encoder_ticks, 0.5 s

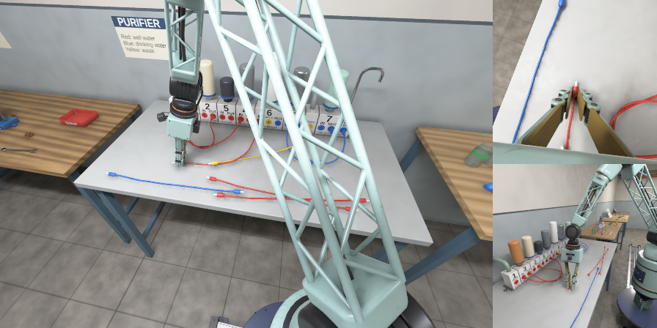R joints -7 37 113 31 25 -85, 766 166 27, 11 24 -97, 90 -43 0, 15. Torso joints 19. Base. Head -24 45. Camera 55 177 651, 65 -29 -70, -41 -91 0
1968,2471,3329,2402,2336,1075,15,19,0,0,2048,1776,2557

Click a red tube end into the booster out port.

1983,2407,3309,2322,2391,1245,8,19,0,0,2048,1776,2557
